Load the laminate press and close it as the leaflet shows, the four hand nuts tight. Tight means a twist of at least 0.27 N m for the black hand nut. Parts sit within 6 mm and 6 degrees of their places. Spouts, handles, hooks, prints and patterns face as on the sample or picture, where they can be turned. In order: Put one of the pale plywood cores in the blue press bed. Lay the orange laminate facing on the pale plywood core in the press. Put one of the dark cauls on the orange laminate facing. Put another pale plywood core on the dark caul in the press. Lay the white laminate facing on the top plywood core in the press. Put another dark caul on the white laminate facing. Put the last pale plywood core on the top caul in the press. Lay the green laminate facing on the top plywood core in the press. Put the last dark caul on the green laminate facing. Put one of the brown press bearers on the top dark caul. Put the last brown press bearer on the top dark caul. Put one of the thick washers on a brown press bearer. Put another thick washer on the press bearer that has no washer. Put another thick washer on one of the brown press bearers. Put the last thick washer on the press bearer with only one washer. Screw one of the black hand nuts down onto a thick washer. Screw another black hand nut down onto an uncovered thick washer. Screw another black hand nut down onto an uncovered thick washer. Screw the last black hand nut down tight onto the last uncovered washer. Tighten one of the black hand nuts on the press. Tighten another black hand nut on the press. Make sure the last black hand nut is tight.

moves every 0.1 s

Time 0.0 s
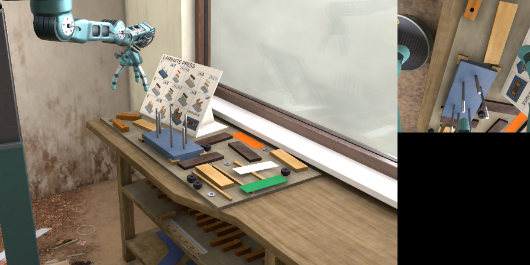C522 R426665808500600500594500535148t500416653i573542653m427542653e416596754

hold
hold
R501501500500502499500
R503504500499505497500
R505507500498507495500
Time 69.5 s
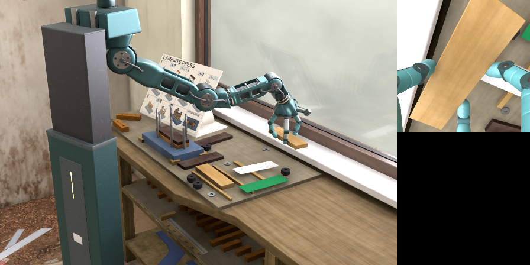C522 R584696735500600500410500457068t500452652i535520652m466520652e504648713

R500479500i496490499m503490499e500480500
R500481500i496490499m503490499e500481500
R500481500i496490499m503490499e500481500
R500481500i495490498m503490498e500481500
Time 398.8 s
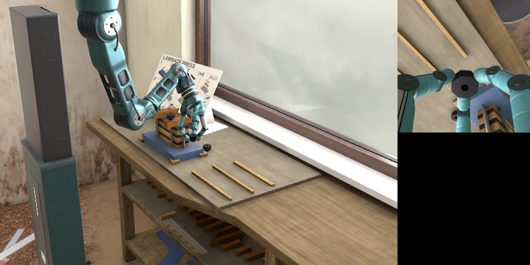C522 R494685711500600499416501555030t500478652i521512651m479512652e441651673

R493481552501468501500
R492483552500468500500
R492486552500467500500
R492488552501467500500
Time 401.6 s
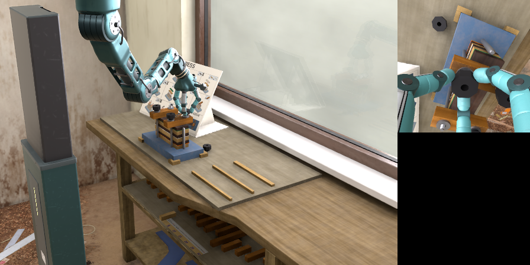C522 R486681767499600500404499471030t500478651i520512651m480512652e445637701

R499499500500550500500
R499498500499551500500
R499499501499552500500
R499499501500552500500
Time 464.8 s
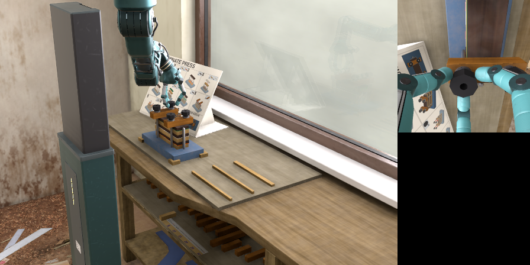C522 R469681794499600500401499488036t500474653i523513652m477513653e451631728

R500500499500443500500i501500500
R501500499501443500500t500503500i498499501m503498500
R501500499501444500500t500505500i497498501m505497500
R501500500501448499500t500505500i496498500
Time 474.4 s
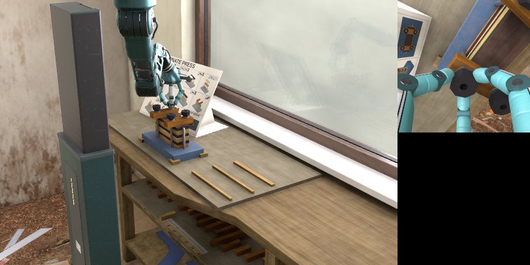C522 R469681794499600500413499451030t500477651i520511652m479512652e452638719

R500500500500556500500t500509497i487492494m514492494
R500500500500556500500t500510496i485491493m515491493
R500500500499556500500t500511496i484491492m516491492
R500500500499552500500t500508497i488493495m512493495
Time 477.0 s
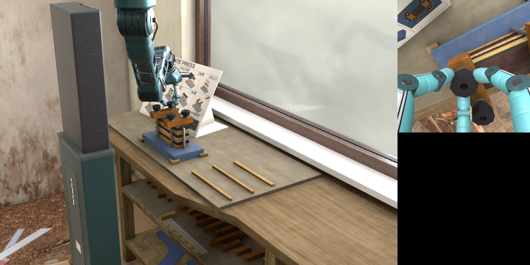C522 R469682794500600500459500409030t500477652i520511652m480512652e455642714

R501499499500512500500t500513495i482490491m518490491
R501499498500534500500t500514494i481490490
R501499499500550500500m519490490
R501499499500556500500i482490490
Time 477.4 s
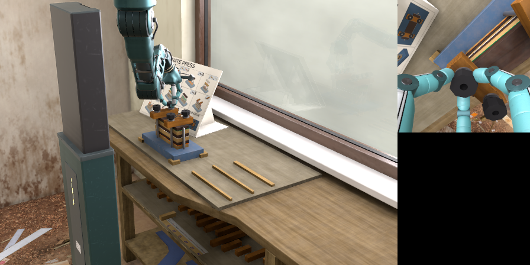C522 R469682794499600500426500433030t500477652i520511652m480512652e453639717

R501499499499557500500
R501499499499556500500
R501499499499556500500
R501499499500556500500
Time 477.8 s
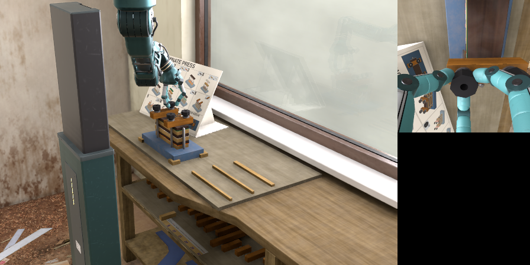C522 R469682794499600500400499509029t500477652i520511652m480512652e451629729

R501499499500544499500t500507498i490495496m510495496
R501499499499524499500t500499500i499500500m500500501
R501499500500496500500i501500500m499500500
R500499500500467501500t500498500i501501500m499501500
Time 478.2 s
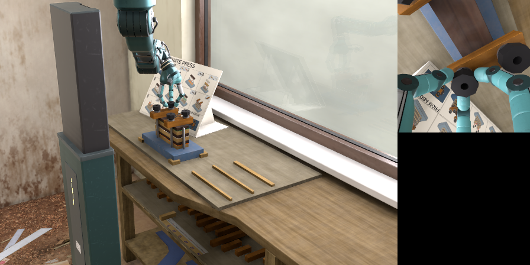C522 R469681794500600500410500544033t500476652i522513653m479512653e452622735

R500500499500448501500t500498499i501500499m498501499
R500500499500443500500t500497500
R500500499501443500500t500499500i501500499
R500500500501443500500
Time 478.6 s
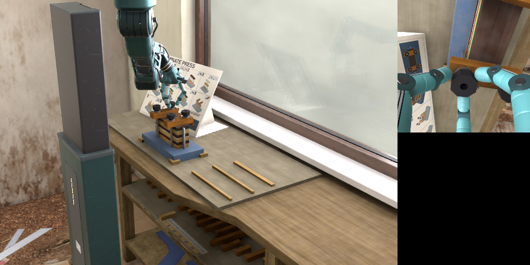C522 R469681793499600499405499468036t500473652i522513652m477513652e451635723

R501500500501444500500t500503501i497498501m503498501
R501500499501444500500t500503501i497498501m499500501
R501500499501457499500t500504500
R501500500501479499500t500501499m502499499
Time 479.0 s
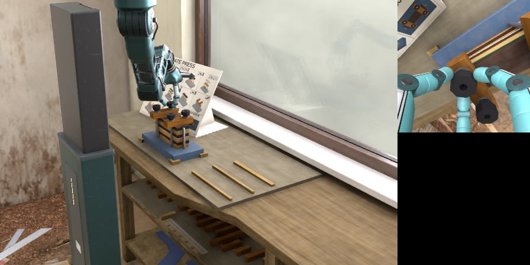C522 R470681793500600500453500412034t500475653i520512653m476514653e455641715

R499500500500507500500t500506497i493496496m511494496
R499500499499534501500t500511495i486492492m518490492
R499500500499550501500i487493493m516491493
R500500500500556500500t500512496
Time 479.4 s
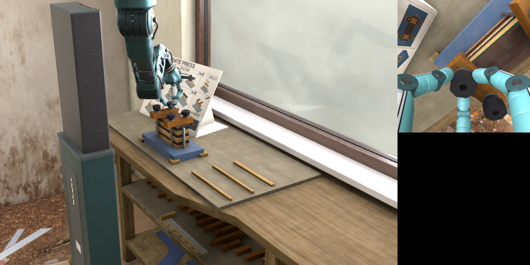C522 R469682793499600500425499434030t500476652i519511652m479512652e453639718

R500499500500556499500t500513495i486492493m517490492
R500499501500556499500t500514495i484491492m519489491
R500500501499556500500t500515494i483490491m520489490
R500499501499556500500
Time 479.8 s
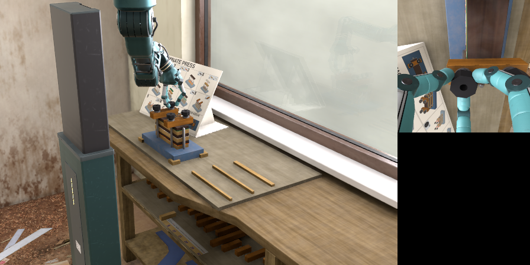C522 R469682793500600500400500510030t500477652i519511652m479512652e451629729

R501499501499544500500t500508497i491495496m510494496
R501499501500523500500t500500499i499500500m500500501
R501499501500496500500t500499500i501500500m499501500
R501500501500468501500t500498500i501501500m498501500
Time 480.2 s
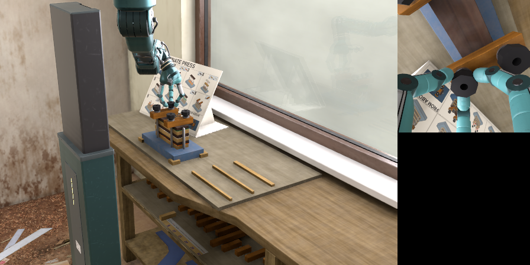C522 R469681793500600500410500544033t500475652i521512652m478513653e452622735

R500501500500449501500t500498500i501500499m498501499
R500500499500443500500t500498500i501500499m498501500
R501500499501443499500
R501500499501444500500
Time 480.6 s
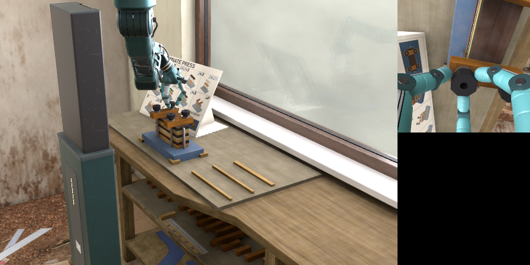C522 R469681794500600500405499468037t500473652i522513652m476514652e451635723

R501500499500444500500t500504500i497498501m504498500
R501500500500443500500
R501500500501456499500m505497500
R500500500501480500500t500501500i499499500m501499500
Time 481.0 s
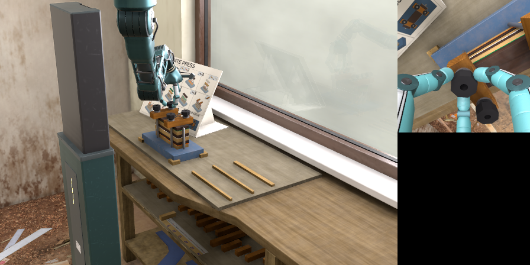C522 R469681794500600500454500411033t500476652i521512653m478513653e455641715

R500500499500508500500t500506498i492496496m509495496
R500501499500534500500t500512495i485492492m516491492
R500501499500550500500t500515493i482489490m520488489
R500500500500555500500
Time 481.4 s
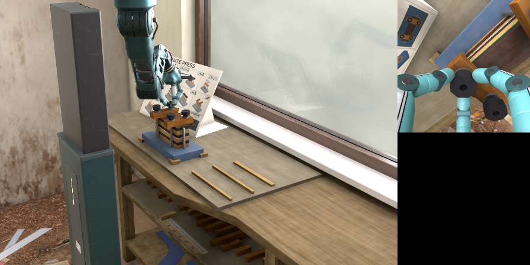C522 R469682793500600500424500435029t500477652i519511652m479512652e453639718

R500500500499555500500
R500499501499556500500
R500499501500556500500
R500499501500555500500
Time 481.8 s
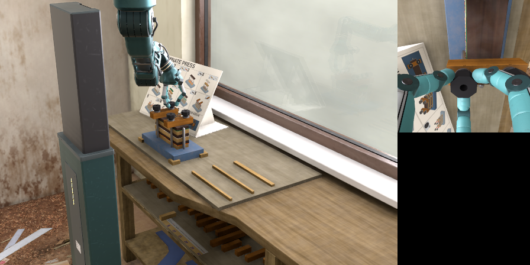C522 R469682793499600500401499510029t500478652i519511652m479512652e451629729

R501499501500544500500t500507497i491495496m510494495
R501499501499524500500t500501500i499500500m500500501
R501499501500496500500t500499500i501500500m499500500
R501500501500467500500t500498500i501501500m499501500
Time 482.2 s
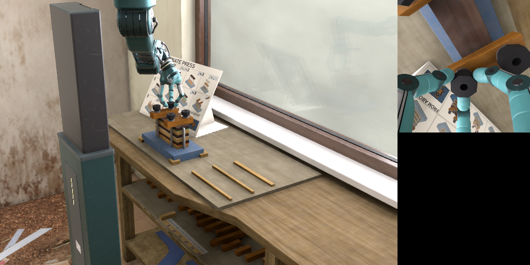C522 R469681793500600500410500544032t500476652i521512652m478513653e452622735

R500500501500449500500t500498499i501501499m498501499
R500500500500443500500t500498499i501501499
R500500499501443500500t500499500m498501500
R501500499501443500500
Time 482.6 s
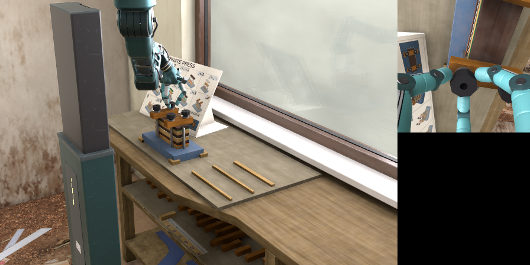C522 R469681794500600500405500468037t500474651i523513652m476514652e451635723

R501500499500443500500t500502501i502501501m503498500
R501500500500443500500t500503501m504498500
R501500500501456500500t500504501
R501500500501478500500t500505500m504498500
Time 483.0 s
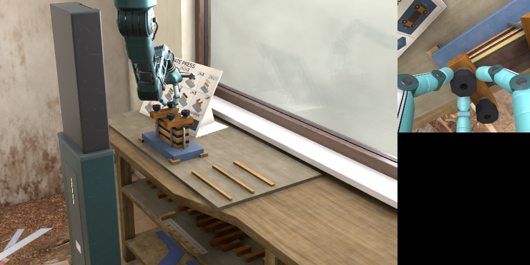C522 R469681794500600500454500411035t500476653i524514652m478513653e455641715

Rt500503499i496498499m504498499
Rt500506497i491495497m509495496
Rt500510495i486492494m514492493
Ri488493494m515492492
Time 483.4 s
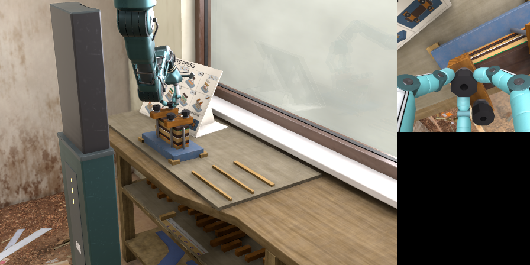C522 R469681794500600500459500409030t500477652i520512651m479512652e455642714

R500500499500504500500t500512495i487493494m516491492
R500500499500523500500t500518491i480488489m524486486
R500500499499543500500t500520490i477487487m526485484
R499500499499554500500t500523488i474485484m530483481
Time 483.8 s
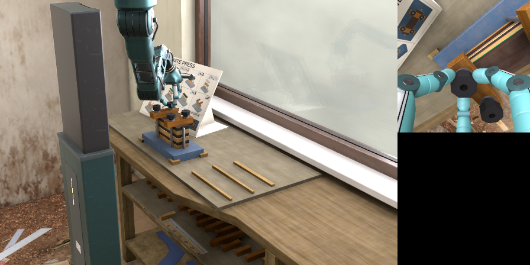C522 R469682794499600500432499426029t500478652i519511651m479512652e453640717

R499500499500556500500t500525486i471484481m533481477
R499500500500556500500t500528483i468482477m536479473
R499499500499556500500
R499499501499556500500
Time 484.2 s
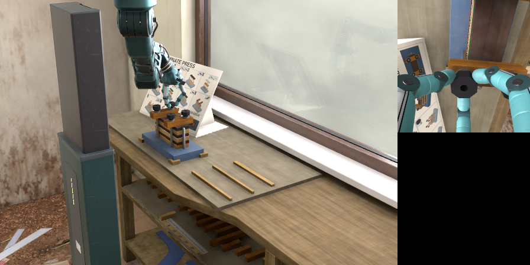C522 R469682793499600501400499499028t500479651i519511651m479512652e451631727

R500499501499553499500i468482476m537478471
R500499501499534499500
R501499501500513500500
hold
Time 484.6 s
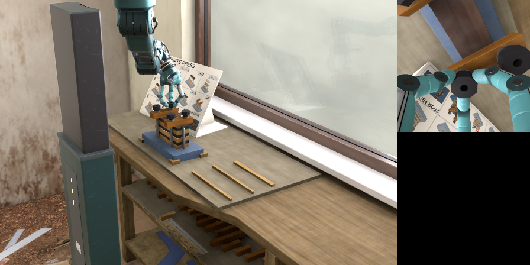C522 R469682793500600500412500548028t500479651i519511651m479512651e452622736

hold
R501499501500500500500t500522489i474486484m530482481
R501499501500501500500t500508497i490495496m511493495
Rt500499500i500500501m500500501
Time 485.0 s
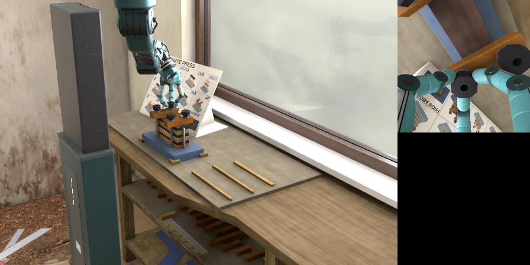C522 R469682793500600500413500549028t500479651i519511651m479512652e452621736

R501499501500498501500t500499500i501500500m499500500
R501500501500497501500t500498500i501501500m499501500
R501500501500493500500t500498499i501501499m499501499
R500500501500476500500t500494500i504502500m495503500
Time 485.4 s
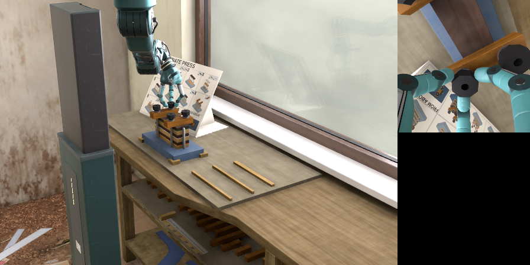C522 R470681793500600500411500545034t500476652i522513652m477513652e452622735

R500501501500456500500t500492500i507504500m494503500
R500500499501446500500t500493501i507504501
R500499498501445500500i504502501
R500500498500445500500t500498501
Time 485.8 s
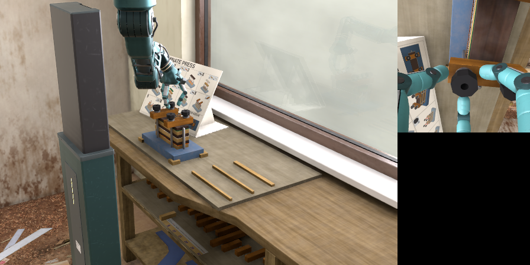C522 R469681793499600500403499476048t500468652i529517652m472516652e451634724

R501500500500445499500t500502500i498499500m502499500
R501501500501445500500t500508500i493496500m507496500
R501500500501448500500t500512500i490494500m510494500
R501500500501467500500t500508500i493496500m507496500
